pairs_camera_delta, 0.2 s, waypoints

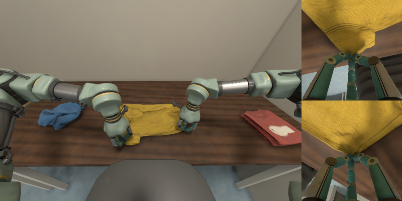R 180 148 536, -3 79 61, 97 -13 22, 0, tips 0 -7 145, 8 5 146, -5 1 146. L -129 180 453, 3 79 61, 96 -19 20, 2, tips 0 9 146, 9 -5 146, -6 -4 147. Base. Head 0 40. Camera 1291, 0 -76 -65

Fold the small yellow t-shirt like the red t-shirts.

R: position x=+0 y=-11 z=+0 rotation rx=-1.6 ry=-0.7 rz=+0.8 grip=+43 thumb thumb_x=+0 thumb_y=+29 thumb_z=-22 index index_x=-35 index_y=-22 index_z=-35 middle middle_x=+35 middle_y=-19 middle_z=-37 | L: position x=-1 y=-31 z=-3 rotation rx=-2.1 ry=+0.6 rz=-0.8 grip=+40 thumb thumb_x=+0 thumb_y=-30 thumb_z=-22 index index_x=-36 index_y=+21 index_z=-35 middle middle_x=+37 middle_y=+21 middle_z=-39 | base forward=+0 left=+0 turn_left=+0.0
